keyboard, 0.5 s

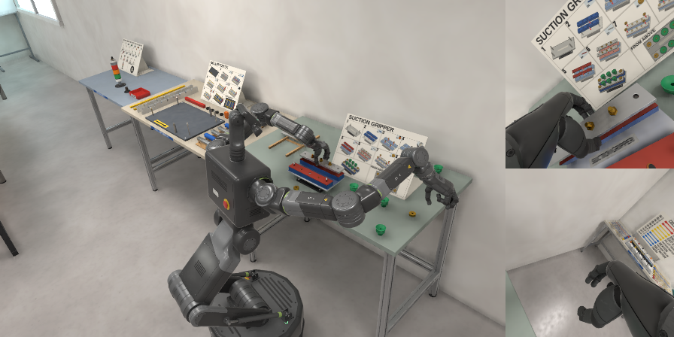R 580 994 1156, 0 100 0, 93 0 -37, 46, tips 15 16 124, 23 77 125, 6 78 126, -10 40 66, -22 39 60. L 225 1113 1684, 0 100 1, -74 1 -67, 39, tips 14 -18 124, 24 -73 125, 6 -73 126, -10 -43 56, -22 -42 51. Base. Camera 2066, -6 55 83, 99 11 0

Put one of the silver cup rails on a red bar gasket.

L> f12 x15
